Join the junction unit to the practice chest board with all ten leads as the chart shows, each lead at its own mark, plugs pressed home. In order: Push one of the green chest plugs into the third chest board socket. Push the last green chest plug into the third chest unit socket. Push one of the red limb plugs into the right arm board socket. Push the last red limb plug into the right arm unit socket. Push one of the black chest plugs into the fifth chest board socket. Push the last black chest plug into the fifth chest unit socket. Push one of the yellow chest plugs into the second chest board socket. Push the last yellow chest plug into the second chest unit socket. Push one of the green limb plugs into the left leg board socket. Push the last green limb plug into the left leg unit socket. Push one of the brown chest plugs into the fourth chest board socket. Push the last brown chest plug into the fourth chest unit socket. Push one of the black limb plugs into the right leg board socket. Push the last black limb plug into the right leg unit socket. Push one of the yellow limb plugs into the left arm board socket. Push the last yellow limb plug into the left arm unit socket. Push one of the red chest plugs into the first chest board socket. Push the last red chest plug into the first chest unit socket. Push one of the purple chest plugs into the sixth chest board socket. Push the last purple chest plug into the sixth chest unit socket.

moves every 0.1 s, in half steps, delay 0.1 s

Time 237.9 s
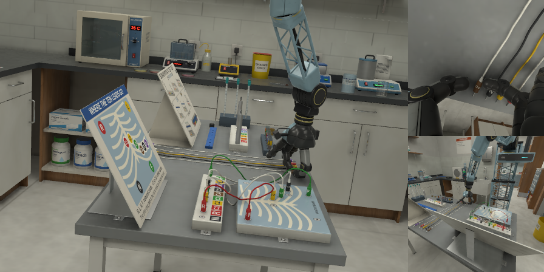C514 R586627653496599512467488594023t500476657i530622659m500522660r470619662e550465588

R500502507
R502504513t500499502
hold
hold
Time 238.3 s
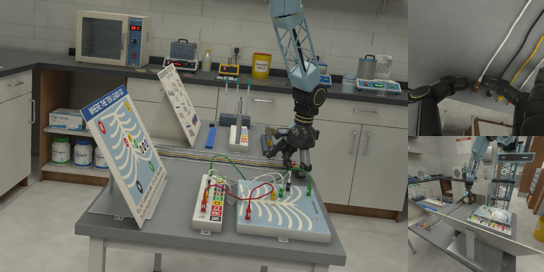C514 R586627653496599512467488594023t500476657i530622659m500522660r470619662e550466589

R500504503
hold
Rt500498502
Rt500503501i500502498m500497500
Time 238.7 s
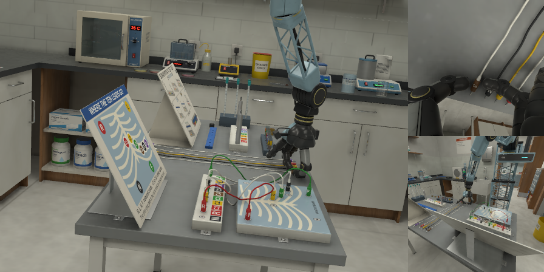C514 R586627654496599511467488594023t500476657i530622659m500522660r470619662e550465590

R500504507503500500500t500504501m500495500
R501504509m500495500
R501504509t500503501m500495500
Rt500502501m500495500
Rt500502501m500495500
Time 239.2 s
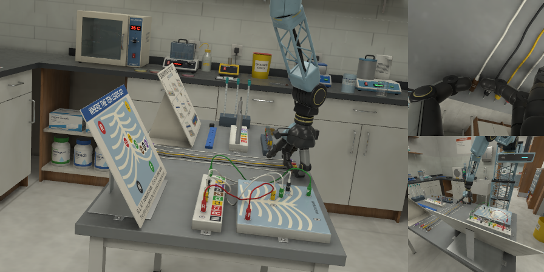C514 R586627655496599512467487593014t500480657i530621660m500517660r470619662e550466590

R500502503t500503501m500495500
Rt500503501m500498500
Rt500504498i500502498m500491495r500504496
Rt500507496i500498501m500486491r500501499
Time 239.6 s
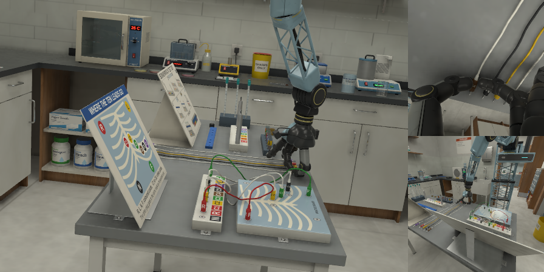C514 R586627655496599512467487593007t500482658i530621660m500513661r470619662e550466590

Rt500504497i500497502m500490494r500499501
Rt500505497i500498502m500490495
R500500500t500506497
R500494500i500502498m500489495r500499500
